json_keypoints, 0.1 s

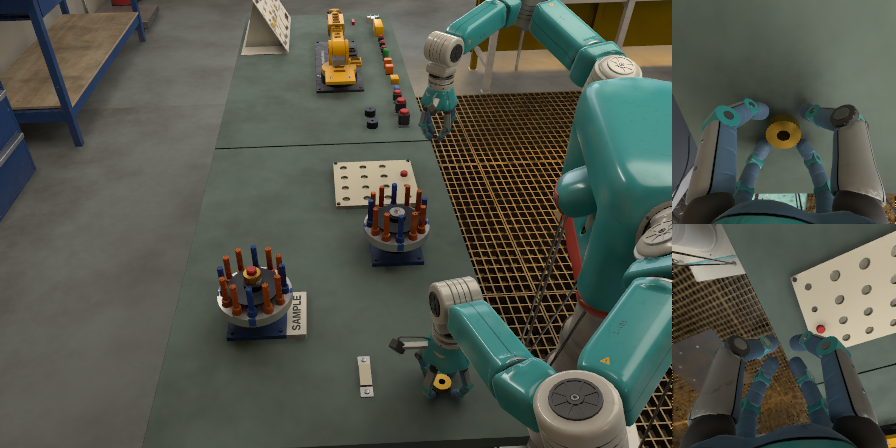R 408 -306 185, -1 0 -100, 59 -80 0, 21, tips 0 -17 123, 17 0 123, 0 17 123, -17 0 123. L 349 304 15, 1 0 -100, 85 -53 1, 45, tips 0 29 123, 29 0 123, 0 -29 123, -29 0 123. Base. Camera 397 964 890, 16 -77 -62, -98 -19 -2
{"right": {"points": [409.0, -306.3, 305.1, 395.9, -290.0, 185.2, 420.1, -322.8, 185.0], "thumb": [0.0, -17.2, 123.4], "index": [17.1, 0.0, 123.2], "middle": [0.0, 17.0, 123.2], "ring": [-16.8, 0.0, 122.9]}, "left": {"points": [347.7, 304.2, 134.8, 376.3, 287.0, 15.0, 321.2, 321.6, 14.6], "thumb": [0.0, 29.4, 123.4], "index": [29.2, 0.0, 123.2], "middle": [0.0, -29.1, 123.1], "ring": [-29.0, 0.0, 123.1]}, "base": [0.0, 0.0, 0.000]}

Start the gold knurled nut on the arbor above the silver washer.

{"right": {"points": [409.0, -306.5, 305.0, 396.0, -290.1, 185.1, 420.2, -322.9, 184.9], "thumb": [0.0, -17.3, 123.4], "index": [17.4, 0.0, 123.3], "middle": [0.0, 17.0, 123.5], "ring": [-17.4, 0.0, 123.1]}, "left": {"points": [347.5, 304.2, 135.1, 373.8, 288.5, 15.3, 323.5, 320.1, 14.9], "thumb": [0.0, 24.4, 123.4], "index": [25.2, 0.0, 123.2], "middle": [0.0, -25.1, 123.0], "ring": [-25.0, 0.0, 123.1]}, "base": [0.1, 0.0, 0.000]}
